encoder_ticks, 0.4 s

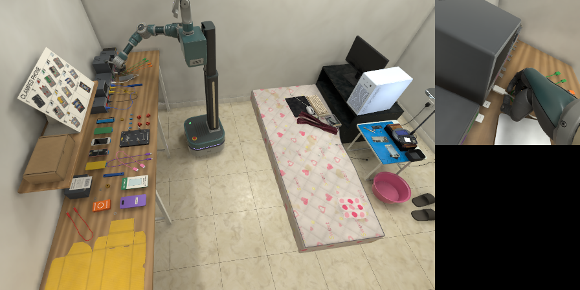R joints 85 33 -120 63 -118 77 -32, 663 -339 20, 28 -6 -96, -14 -99 2, 3, tips 18 34 105, 18 60 107, 6 44 73, -10 40 66, -21 39 59. Torso joints 698. Base. Camera 293 1606 1305, -16 -58 -80, -96 27 -1
3019,2421,681,2770,701,2922,1684,3,18,34,105,18,60,107,6,44,73,-10,40,66,-21,39,59,698,0,0,2048

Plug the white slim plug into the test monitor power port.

3018,2420,684,2765,710,2921,1673,0,18,38,107,18,56,108,6,44,75,-10,40,66,-22,39,60,698,0,0,2048
